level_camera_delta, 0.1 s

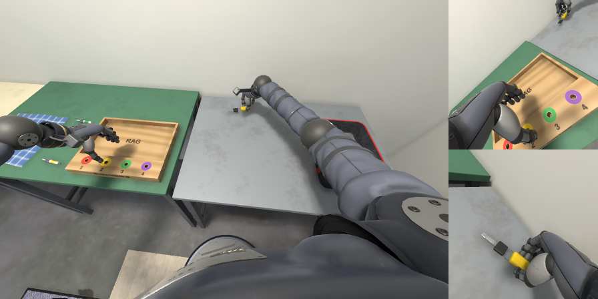R 115 576 677, 0 100 -2, -23 2 97, 21, tips 16 28 124, 20 65 125, 4 64 125, -13 62 122, -28 61 109. L -402 455 320, 0 100 -2, -20 -2 -98, 70, tips 15 -5 125, 21 -89 125, 4 -89 125, -12 -90 121, -28 -91 109. Head -15 55. Camera 606, 0 82 57, 100 0 0

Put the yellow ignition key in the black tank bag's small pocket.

R500466500500500500486t499516495i500491497m500495498r500498499l500501500 L500500500500500500501t500500500i500500500m500500500r500501500l500500500
